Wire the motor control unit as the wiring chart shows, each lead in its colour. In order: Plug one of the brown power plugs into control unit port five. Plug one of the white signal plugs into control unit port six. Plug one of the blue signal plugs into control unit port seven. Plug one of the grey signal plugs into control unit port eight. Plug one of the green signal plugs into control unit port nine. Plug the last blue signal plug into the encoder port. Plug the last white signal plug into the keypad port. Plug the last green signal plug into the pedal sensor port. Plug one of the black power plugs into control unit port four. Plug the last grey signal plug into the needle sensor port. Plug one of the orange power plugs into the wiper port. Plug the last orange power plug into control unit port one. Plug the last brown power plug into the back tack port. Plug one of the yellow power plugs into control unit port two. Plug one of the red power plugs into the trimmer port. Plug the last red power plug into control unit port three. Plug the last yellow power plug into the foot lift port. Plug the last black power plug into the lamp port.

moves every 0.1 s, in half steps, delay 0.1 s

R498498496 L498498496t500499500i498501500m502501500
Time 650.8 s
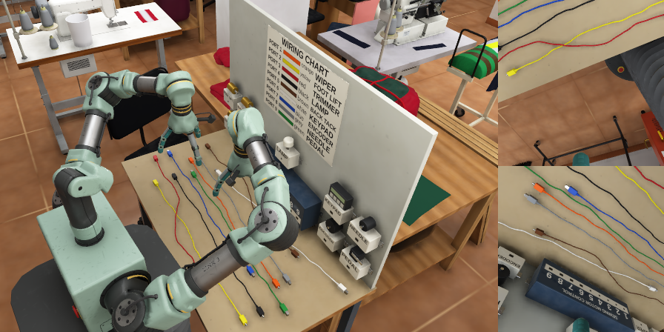C542 R503717463500600500442500581142t500418647i571541647m429541647e518677397 L455724518500600500559500419142t500582647i571459647m429459647e390683539

Lt500495500i493504501m507504501
Lt500477506i477513506m523513506
Lt500463507i475514505m525514505
L500496497t500463505i475514503m525514503
Lt500463500i475514500m525514500
Lt500469496i477514497m523514497
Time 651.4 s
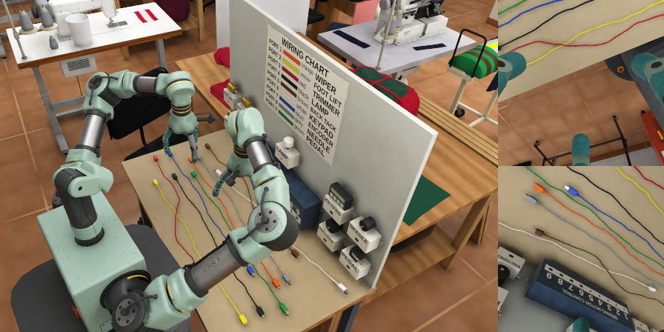C542 R503717463500600500442500581142t500418647i571541647m429541647e518677397 L455725518500600500559500419088t500549653i547473652m453473652e390683539

Lt500476494i481512496m519512496
Lt500485495i487508496m513508496
Li493504497m507504497
hold
Lt500499499
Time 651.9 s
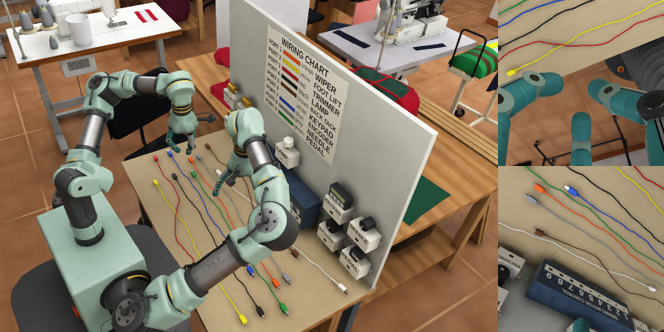C542 R503717463500600500442500581142t500418647i571541647m429541647e518677397 L455724518500600500559500419024t500514647i520489647m480489647e390683539

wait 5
L498496496
L498496493
hold
hold
hold
hold
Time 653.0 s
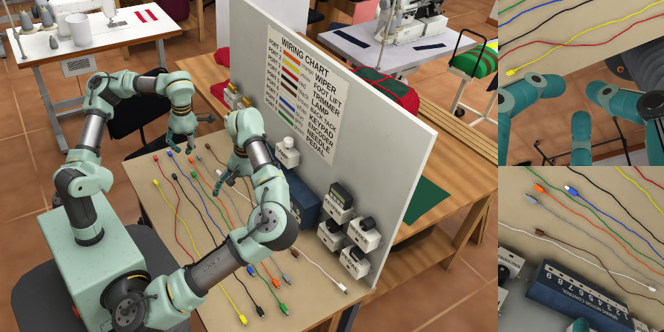C542 R503717463500600500442500581142t500418647i571541647m429541647e518677397 L455724518500600500559500419024t500513646i520489647m480489647e390683539

Rt500503500i494497501m506497501
Rt500520506i479488506m521488506
Rt500537508i475486506m525486506
Rt500537506i475486504m525486504
Rt500537501i475485501m525485501
Rt500529497i478487498m522487498
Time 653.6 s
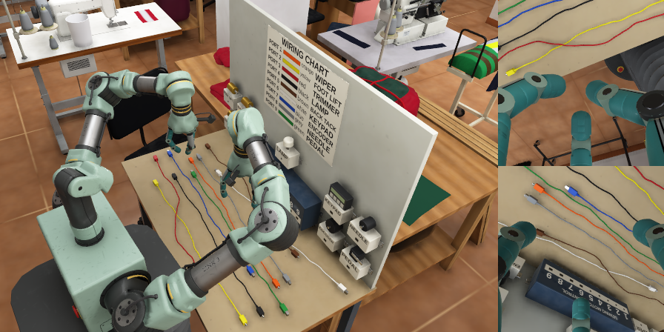C542 R503717463500600500442500581084t500455654i545526653m455526653e518677397 L455724518500600500559500419024t500513646i520489647m480489647e390683539

Rt500523496i482489497m518489497
Rt500517493i487493496m513493496
Ri491495496m509495496
hold
Ri497498498m503498498
